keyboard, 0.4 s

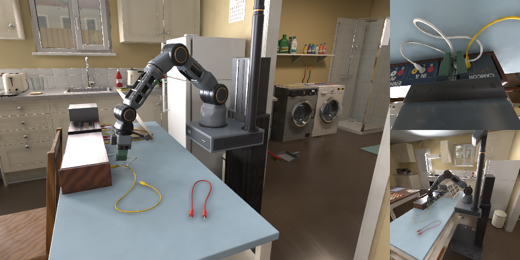R -306 402 962, -13 99 -6, 42 0 -91, 11. Base. Camera 472, 0 28 96, 100 -1 0

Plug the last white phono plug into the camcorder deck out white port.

> a3 f15 s1 e1 x11
